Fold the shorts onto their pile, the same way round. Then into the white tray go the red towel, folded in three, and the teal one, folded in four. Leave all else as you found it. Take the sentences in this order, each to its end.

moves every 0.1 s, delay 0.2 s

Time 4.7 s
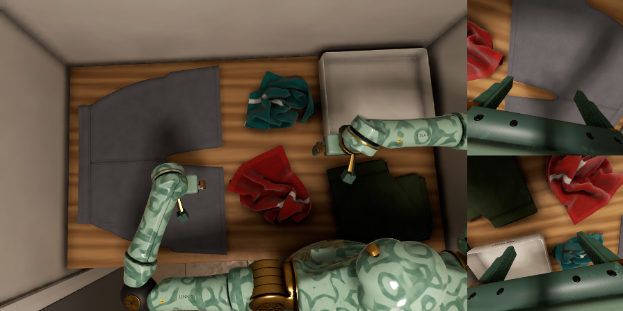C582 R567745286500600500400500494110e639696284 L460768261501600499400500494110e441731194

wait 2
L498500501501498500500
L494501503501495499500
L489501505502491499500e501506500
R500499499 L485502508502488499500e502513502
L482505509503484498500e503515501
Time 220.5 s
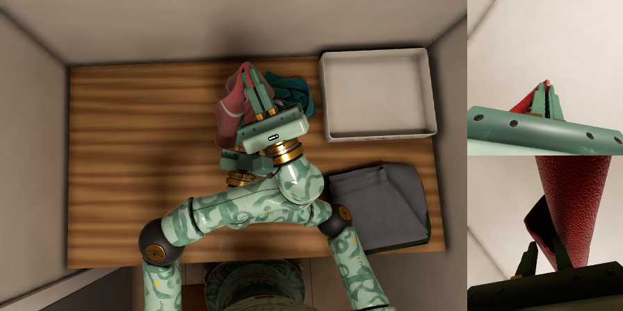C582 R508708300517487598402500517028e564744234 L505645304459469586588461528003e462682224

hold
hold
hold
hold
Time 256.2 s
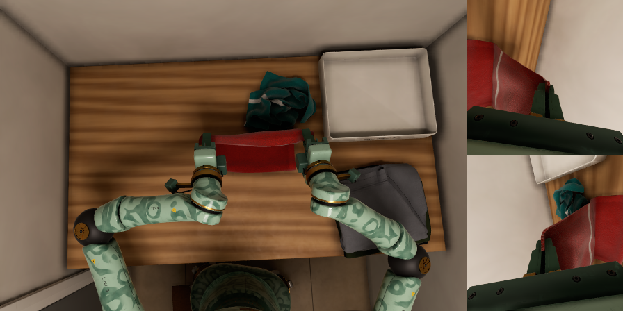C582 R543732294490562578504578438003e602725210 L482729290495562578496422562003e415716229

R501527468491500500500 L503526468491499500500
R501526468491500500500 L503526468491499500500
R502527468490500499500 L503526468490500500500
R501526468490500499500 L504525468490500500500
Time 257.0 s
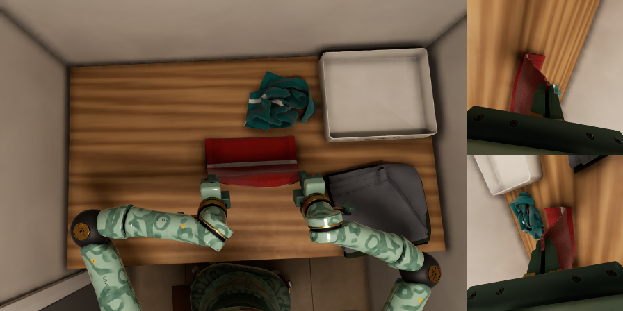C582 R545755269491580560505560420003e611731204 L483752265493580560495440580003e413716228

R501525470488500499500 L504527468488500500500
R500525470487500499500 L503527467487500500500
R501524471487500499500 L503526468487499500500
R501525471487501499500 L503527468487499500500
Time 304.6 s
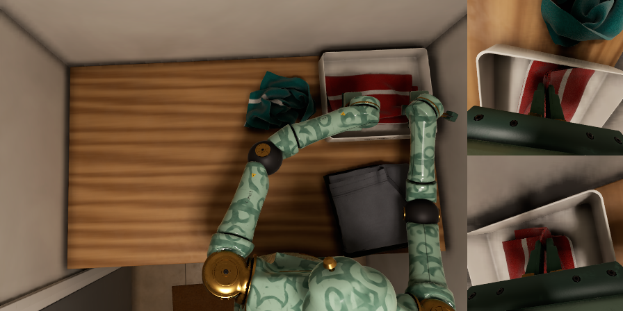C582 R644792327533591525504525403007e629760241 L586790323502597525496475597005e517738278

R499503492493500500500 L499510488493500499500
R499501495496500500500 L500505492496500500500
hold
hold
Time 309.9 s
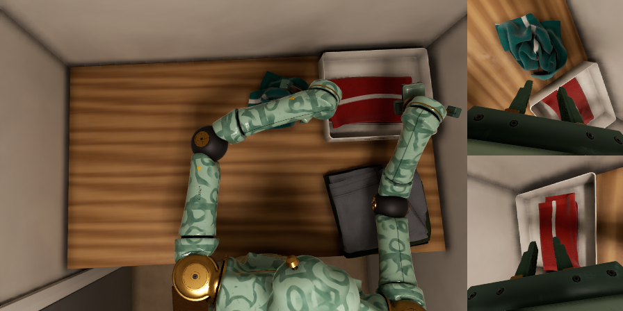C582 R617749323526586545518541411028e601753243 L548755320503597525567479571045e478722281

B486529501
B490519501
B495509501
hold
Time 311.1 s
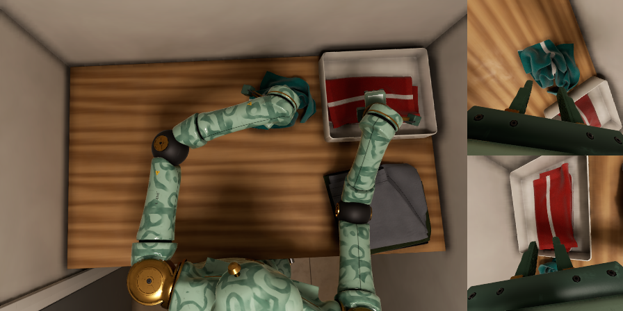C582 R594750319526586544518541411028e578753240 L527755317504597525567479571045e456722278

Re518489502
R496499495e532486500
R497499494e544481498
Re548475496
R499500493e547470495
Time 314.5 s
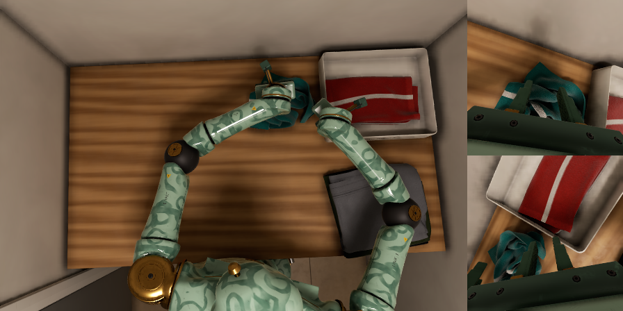C582 R569775320518591536573512432028e602735238 L531781345508585553599488505045e461739274

R482516497495489497500 L505514511507515503500
R484514497496490497500 L505511509507513503500
R488511497498492498500 L505508504506511503500
R492507497499495499500 L505504499504508501500
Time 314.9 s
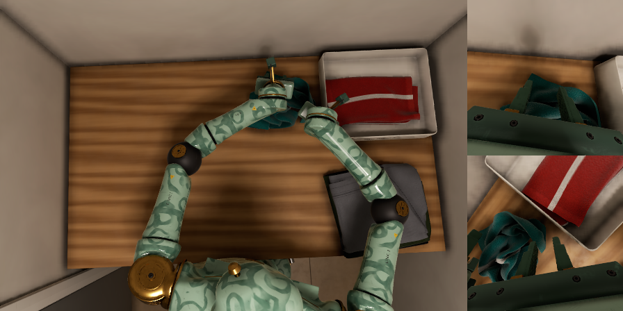C582 R561783320517593533584504446028e596738240 L533788353515580559598495482045e463741273

R496503496499497499500 L505500494502505500500
hold
L507495489
R499499497
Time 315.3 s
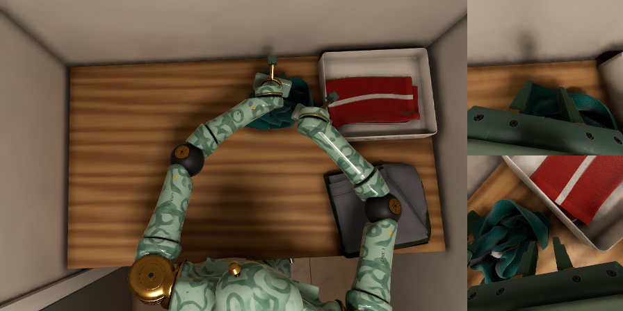C582 R558787320517593532589500454028e593739241 L533792357517577562596500473045e465742273

R499500497500500500503
R497502497501500500500 L508496488
R496505497503500499504 L508499487
R497509498504501498500 L508502487
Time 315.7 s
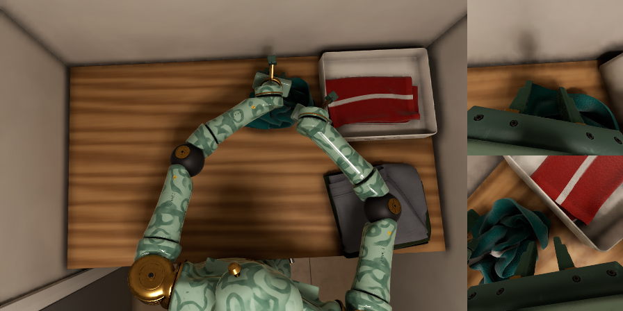C582 R558787320517593532589500454031e593739241 L533792357517577562596500473045e465742273

R497513499505501498500 L508504487
R498515499 L508506487
R500515499501500499500 L508506487
R502512499 L507504487
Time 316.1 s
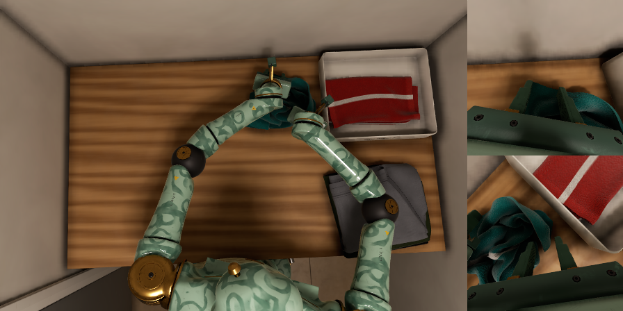C582 R557791321519591537588500453035e592741241 L533795357517577562596500473045e465743272

R502508498 L507501487
R501504497
R500501497 L509495487
hold
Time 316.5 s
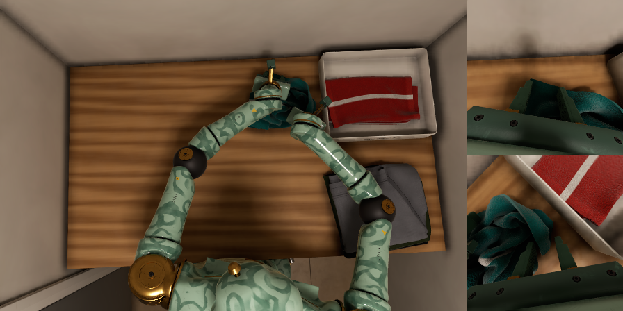C582 R557796321520591537589500453035e591744240 L533799357517577562596500474045e466744272

L508494487500504498500
hold
hold
hold
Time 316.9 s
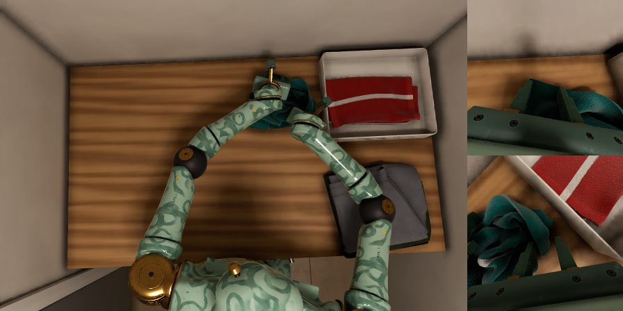C582 R557796321520591537588500453035e591744240 L533799357517577561596500473045e466744272

hold
R500500497 L509495487
hold
R500500497
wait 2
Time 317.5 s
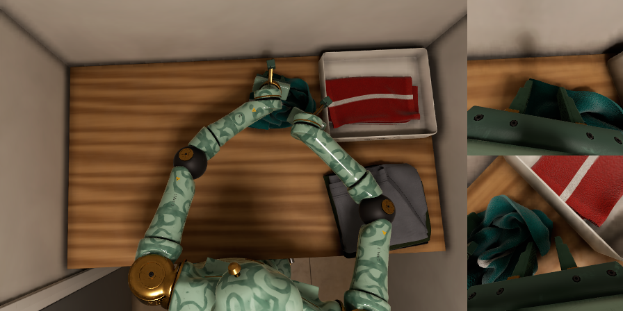C582 R558796322520591537588500453035e591744240 L533799357517577561596500473045e466744272

R500504497500500500497 L509496487
R501509497500500500496 L509499487
R501511497 L509500486
R501509497 L508500486
R500505497
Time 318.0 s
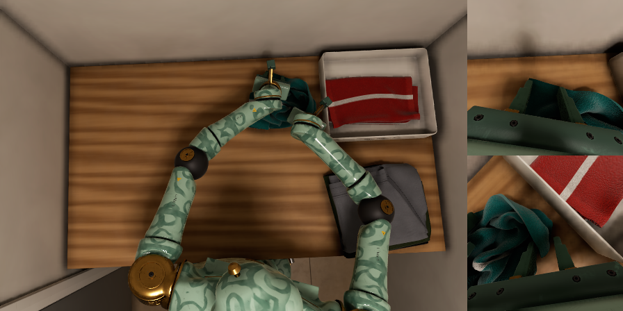C582 R558800322520591537589500453031e591745240 L533801357517577562596500473045e467745271

hold
hold
hold
hold
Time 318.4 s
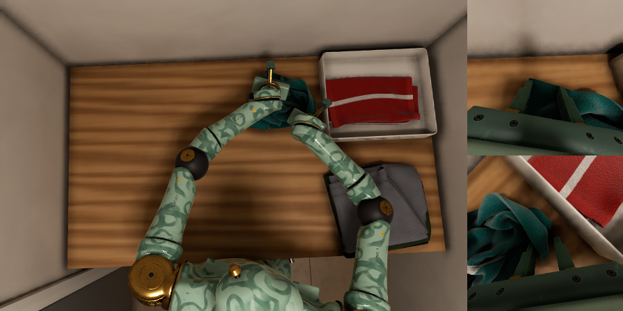C582 R558801322520591537588500453031e591746239 L532801357517577562597500474045e467745271

R500500498
R500500498500500500497 L512498484500504499494
L512497484
R499500497500500500496 L512497484499505499492
hold
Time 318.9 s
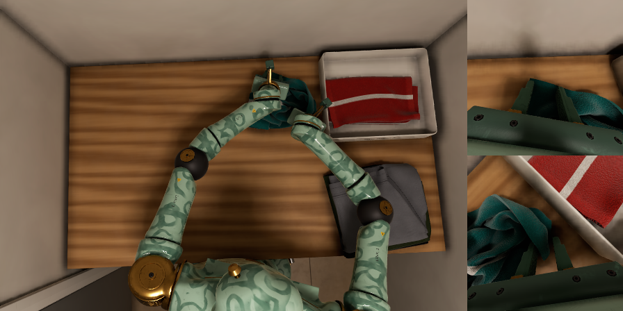C582 R558801322520591537589500454028e591746239 L532801358516576563597500475039e467745271

hold
R500500498500500500497 L513497484500505499494
hold
hold
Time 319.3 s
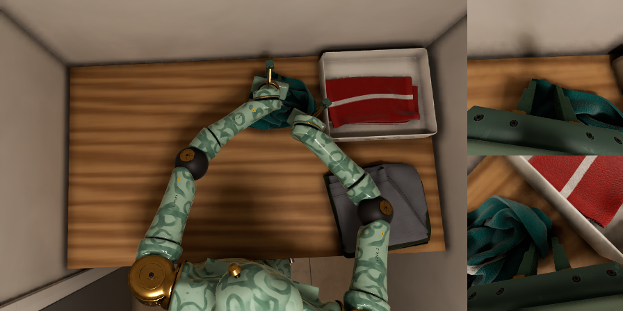C582 R558801322520591538589500454021e591746239 L532801358516577562597500474027e467745271

R499500497499500500496 L513497483499504498492
hold
hold
hold
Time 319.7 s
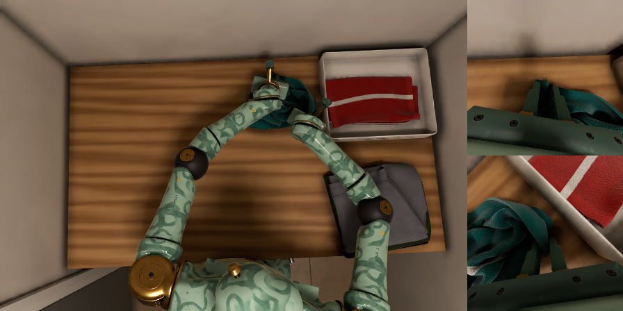C582 R558801322520591537589500454017e590746239 L532801358516577562597500475019e467745271

R500500497500500500497 L513497483500505499494
hold
hold
L513496484
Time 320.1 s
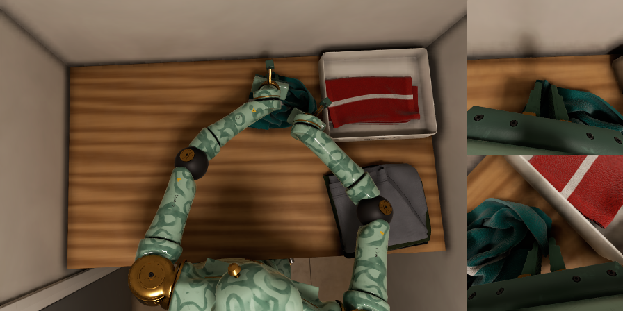C582 R558801322520591537589500454014e590746240 L532801358516577562597501474014e467745271

R499500497500500500493 L513496484499505498493
R500500497500500500493 L513496484499505498493
R500501497500500500495
hold
hold
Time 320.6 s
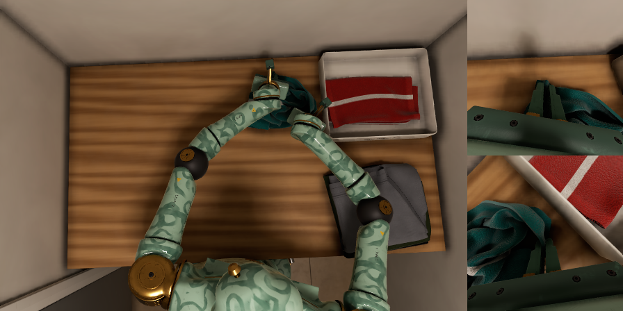C582 R558801322520591537589500454005e590746240 L532801358516577562597500474008e467745271

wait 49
R499500498
hold
hold
hold
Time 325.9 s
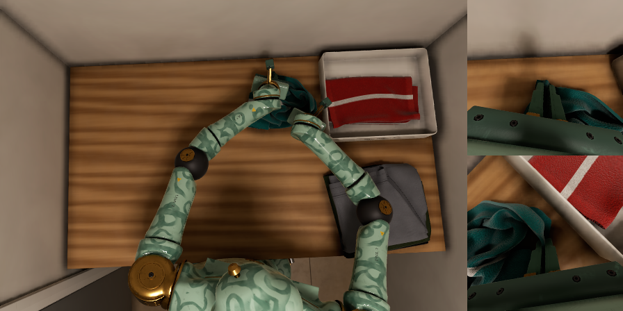C582 R559801322520591537589500454003e590746240 L532801358516577562597500474008e467745271

R499495497 L512492483500504498500
R499488497 L510487483501503498500
R498480496501499500500 L507479483501502498500
R497474496502498500500 L502473485502501499500
R496471497503497499500 L500470485502501499500
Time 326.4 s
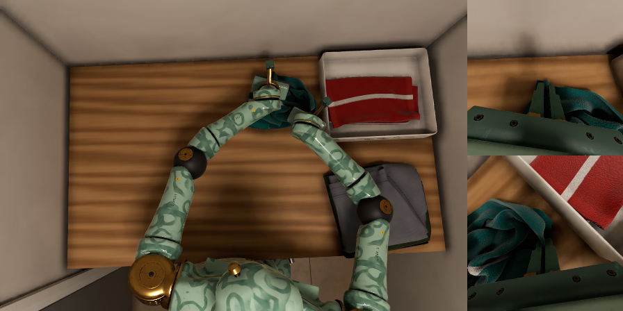C582 R558799323520591538589500454003e590745240 L532800357517577562597500474006e466745272

R496472498503497499500 L498471486502500499500
R496473498503496499500 L495472488502499499500
R496473498503496499500 L494472489503499500500
R497474499503496499500 L494472488503499500500e502489504
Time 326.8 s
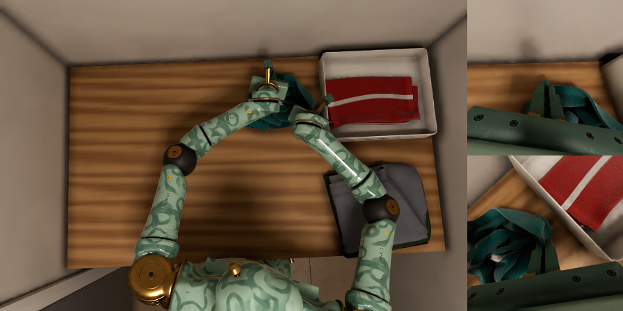C582 R557788323519589542590501457003e593741240 L529789355515575565597500477006e459743273

R497474500503496500500e494487506 L493472488502499500500
R497474500504496500500 L490473489502499500500
R496476499504497499500 L490474490502498499500
R496482499503497499500 L492479491
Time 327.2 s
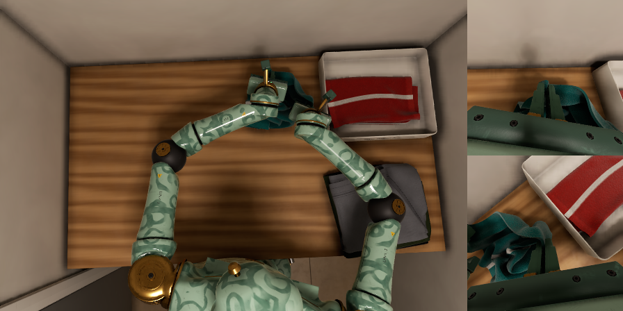C582 R556777324518586547593501463003e595736241 L526777352514572568598501478006e452739275

R497487499 L494485493501499500500
R499493498501499500500 L497493494
L498498496
hold
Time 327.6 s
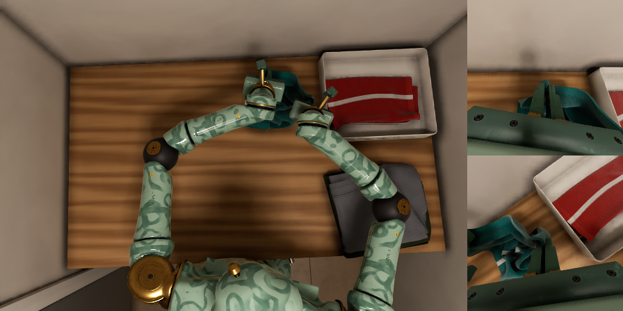C582 R555768325517584552594502467003e596732242 L523768349514570571598501480006e447736276

hold
hold
hold
L500501497
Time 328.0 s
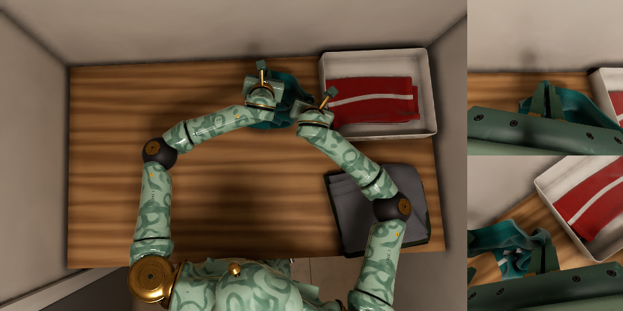C582 R555768325517584552594502467003e596732242 L523768349514570571598501480006e447736276

R499500497
hold
L499501497
hold
R499499497 L499499497
R499494498501499500500 L498494496501499500500
R498488499502498500500 L496488495
R497480501503497500500 L493481494502498500500
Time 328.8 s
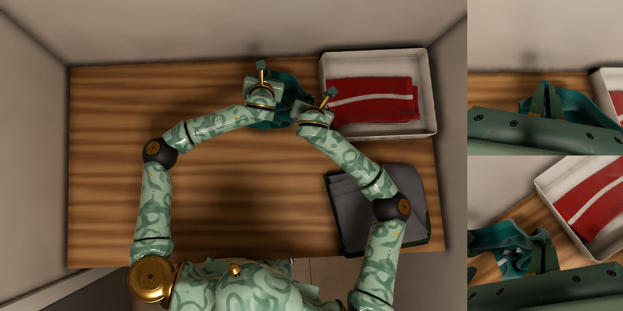C582 R555768325517584552594502467003e596732242 L523768349513570570598501480006e447736276

R497473502505496499500 L491474494503497499500
R496467503506495499500 L490468493504497499500
R495464504507494499500 L488464492504497499500
R494463505507494500500 L487463491504497499500
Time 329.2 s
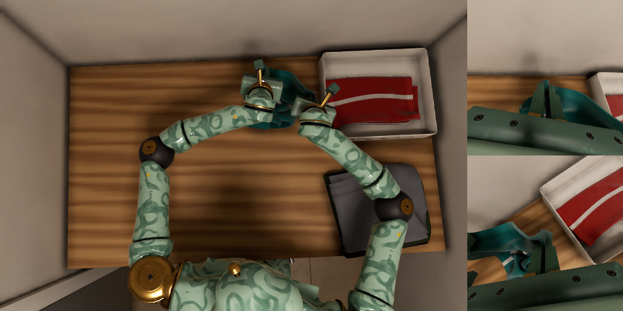C582 R554761327515581556596503471003e596729242 L520761348512567573599501483006e445734276

R494464504507494499500 L487464491504497499500
R493464504507494499500 L487464491504497499500
R493464504507494499500 L487464491504497499500
R493465504507494500500 L486465490504496499500
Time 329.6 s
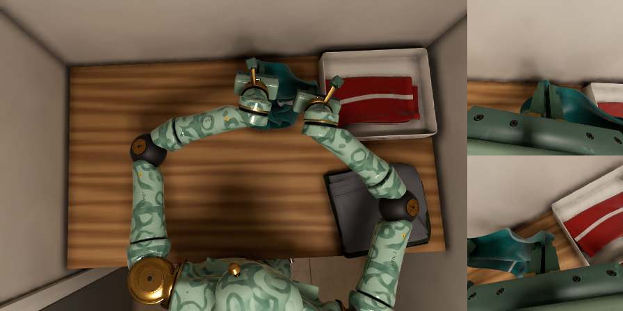C582 R552744330511574566598504480003e597722243 L514743346510561578599501487006e440727277

R492464505507494500500 L486465490504496499500
R492465504507494500500 L486465490504497499500
R491465504507494500500 L485466489504497500500
R491465504507494500500 L485466488504497500500
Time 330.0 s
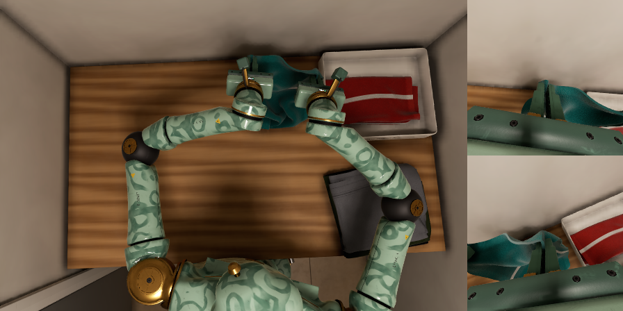C582 R550731333506568573599504488003e596717243 L509730343507557582600500492006e437723277

R491466504506495500500 L485466488503496500500
R490466503506495501500 L484466488503496500500
R489467503506494501500 L483466487504497500500
R488466503507494501500 L483466487504497499500
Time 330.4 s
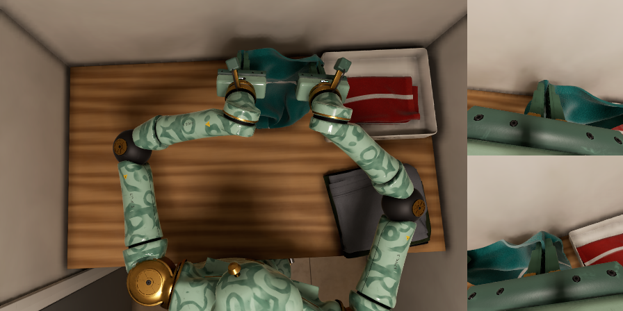C582 R547716337500561579600505496003e594711244 L503716340503552585600500496006e434717276

R488467503507494501500 L483466486504497499500
R487466503506494501500 L483467485504497500500
R487466503506494501500 L482467485503497500500
R486467502507494501500 L481467485503496500500e499488498
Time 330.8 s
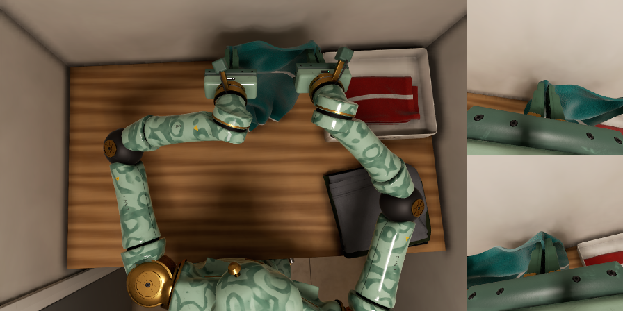C582 R542702340493554584600506505003e590706244 L496701336500546589600500500006e431710275

R486468502507494501500 L482467485504496500500e498486497
R486471502506495501500 L483470485504497499500e500491498
R488474501505495501500 L484473486503498499500
R490481499504496500500 L488480488502498500500
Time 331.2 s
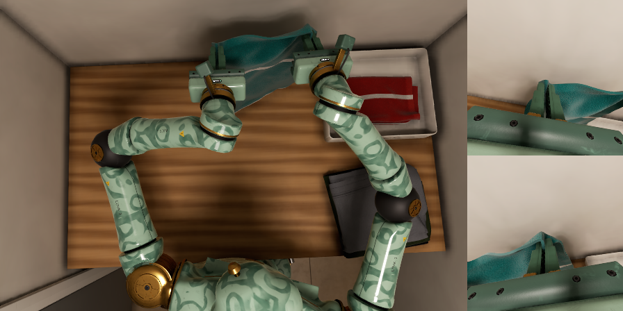C582 R536686343484545588599506515003e584698244 L487686331495540591600500505006e425699272

R494488498503497500500 L492487491502498500500
R497494497 L497494493
hold
hold
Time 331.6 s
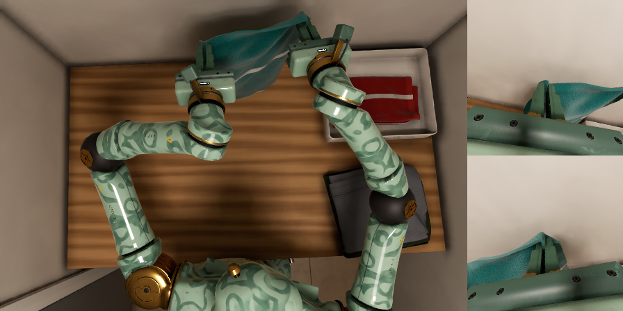C582 R533679344481541589598505519003e581695244 L483679329493538592600500507006e424696270

hold
hold
hold
hold
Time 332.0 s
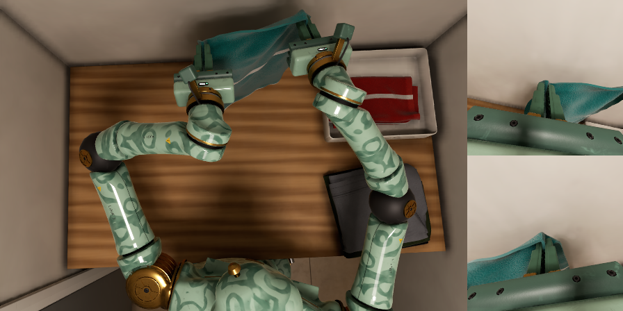C582 R533678344480541589598505520003e581695244 L483678328493537593600500508006e423696270

R499501494
hold
hold
hold
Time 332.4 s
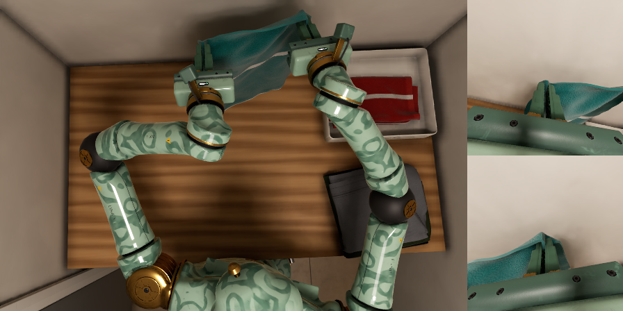C582 R533678344480541589598505520003e581695244 L483678328493537593600500508006e423696270

hold
hold
hold
hold
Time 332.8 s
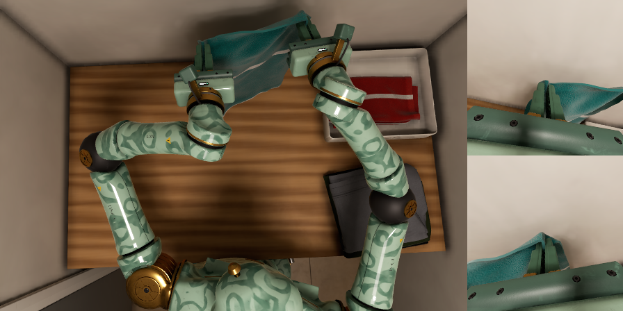C582 R533678344480541589598505520003e581695244 L483678328493537593600500508006e423696270

hold
hold
hold
hold
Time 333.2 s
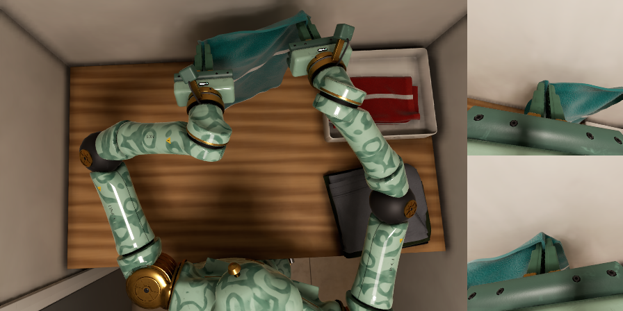C582 R533678344480541589598505520003e581695244 L483678328493537593600500508006e423696270

hold
hold
hold
hold
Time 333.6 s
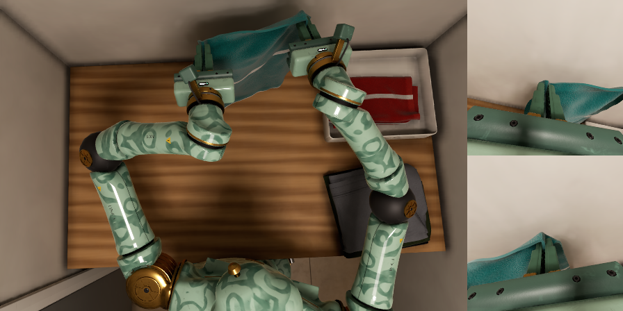C582 R533678344480541589598505520003e581695244 L483678328493537593600500508006e423696270

hold
hold
hold
hold
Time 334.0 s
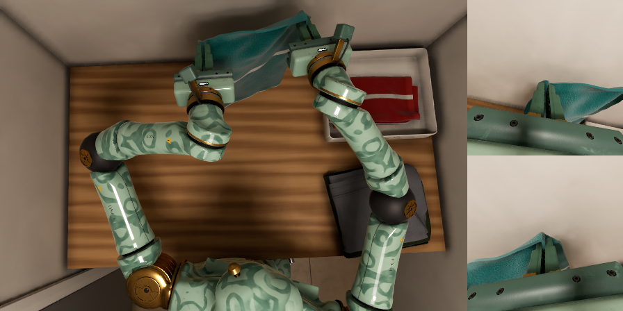C582 R533678344480541589598505520003e581695244 L483678328493537593600500508006e423696270

hold
hold
hold
hold
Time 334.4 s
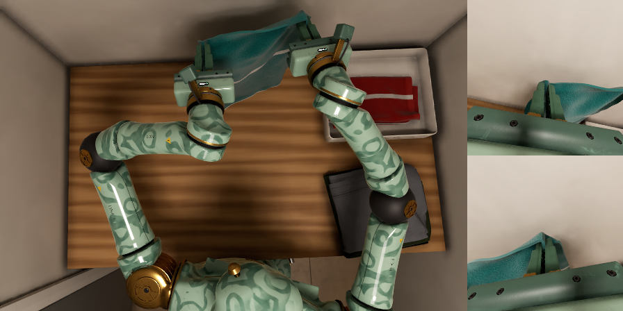C582 R533678344480541589598505520003e581695244 L483678328493537593600500508006e423696270

hold
hold
hold
hold
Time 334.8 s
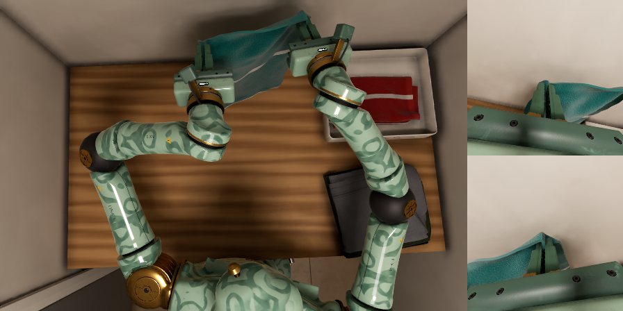C582 R533678344480541589598505520003e581695244 L483678328493537593600500508006e423696270

hold
hold
hold
hold
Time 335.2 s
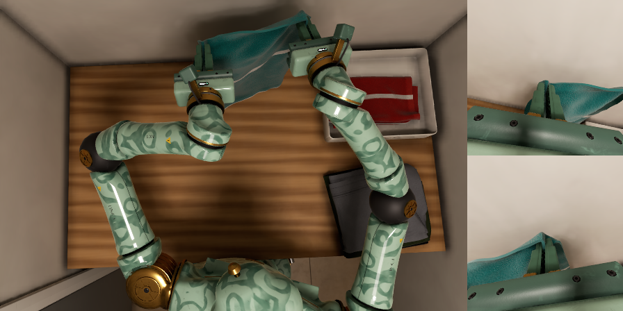C582 R533678344480541589598505520003e581695244 L483678328493537593600500508006e423696270

hold
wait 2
R498506497498499499500 L498504498499500500500
R497512499496499497500 L496509499497500500500
R496518498493498495500 L496515498495500499500
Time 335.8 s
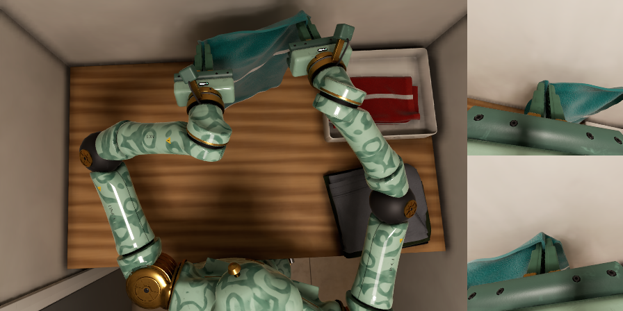C582 R533679344480542589598504520003e580695244 L482679329493538592600500508006e423696270

R497521492491497493500 L497517493494500499500
R501522479491496493500 L501517479492500499500
R505521467491496493500 L506515466490500499500
R507519462491497493500 L509514462490500499500
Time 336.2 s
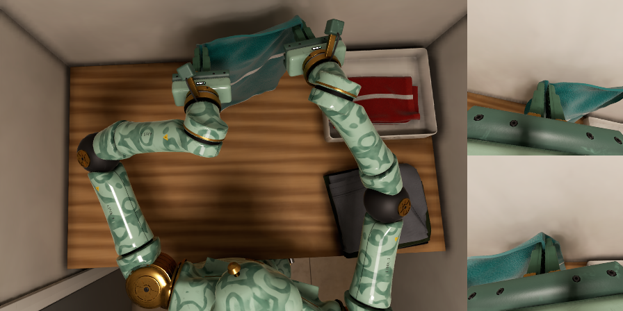C582 R532687343482553583597498523003e579696245 L481686327493546589600500507006e421697269

R507519463491497494500 L509515464490500499500
R506521465491496494500 L508518466489500498500e508490499
R507522467490496494500e511507499 L509519467488500498500e507492500
R508522468491497495500 L509521467489500499500
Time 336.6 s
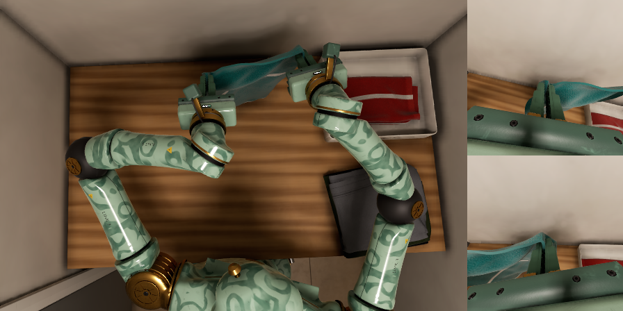C582 R535695329483564575596492528003e588700243 L484693313494558581600500508006e418688265

R507521469493498496500 L509522468489500499500
R506524471493498497500 L508523471489501499500
R506526472493498497500 L508524473489501499500
R506527473493498497500 L508526473489500499500
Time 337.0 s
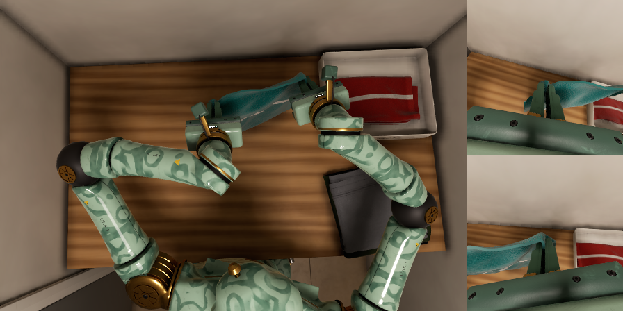C582 R538704318485571568594490532003e595700241 L487701303494569573600500508006e418683262

R507527473494499497500 L508527473489500499500
R507528473494499497500 L508527473489500499500
R506527474494498497500 L508527474490500499500
R506527475494498498500 L508526474490500499500
